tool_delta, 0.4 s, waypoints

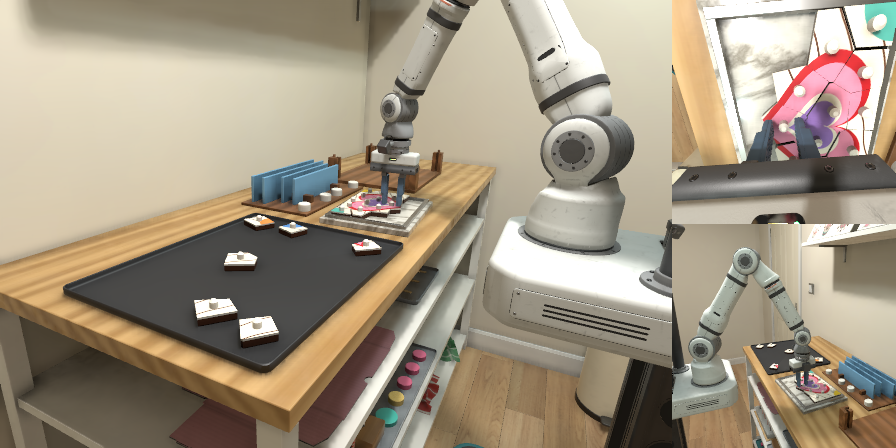R 150 277 1053, 0 100 0, -93 0 37, 26. Base. Camera 1200, 1 31 95, 100 -4 0

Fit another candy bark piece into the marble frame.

R505503477500500502500 B500500500
